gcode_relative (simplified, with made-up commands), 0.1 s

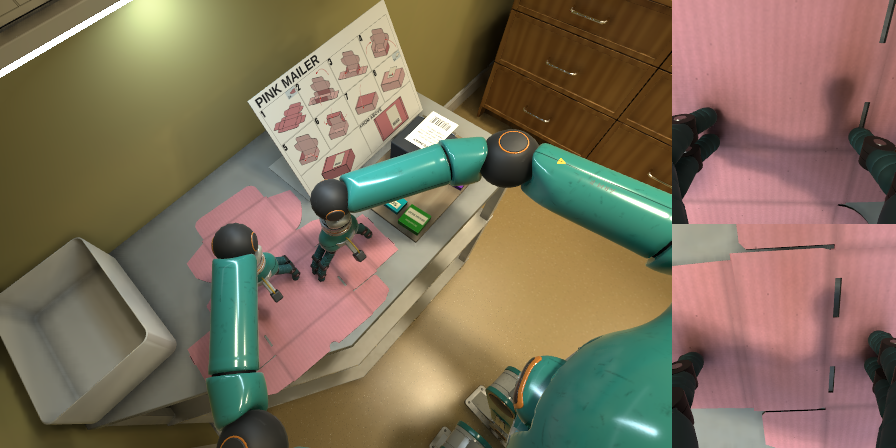R 577 31 18, -1 0 -100, 7 100 0, 126, tips 0 -75 145, 12 74 146, -12 74 146. L 630 206 20, 0 2 -100, 7 100 2, 105, tips 0 62 145, 12 -61 146, -12 -61 146. Base. Camera 291 210 792, 40 -25 -88, -68 -73 -10

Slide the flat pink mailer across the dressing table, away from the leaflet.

T1 G91 G1 X0.2 Y0.1 Z-2.0
T2 G91 G1 X0.1 Y0.1 Z-1.9 A0.0 B0.0 C0.0 S105.5
